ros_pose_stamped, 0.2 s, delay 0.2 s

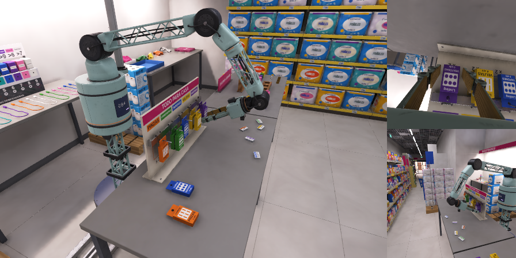R 648 155 967, -89 0 -46, 0 -100 0, 74. Base. Camera 1068 -979 1574, -36 79 -50, 91 41 -1
pose: {position: {x: 0.6484, y: 0.1553, z: 0.9673}, orientation: {x: 0.855, y: 0.002, z: -0.518, w: 0.000}}
gripper: {position: 0.0737}
base: {forward: 0.0000, left: 0.0000, turn_left: 0.000}

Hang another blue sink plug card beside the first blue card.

pose: {position: {x: 0.6589, y: 0.1516, z: 0.9722}, orientation: {x: 0.861, y: 0.000, z: -0.508, w: -0.005}}
base: {forward: 0.0000, left: 0.0001, turn_left: 0.000}
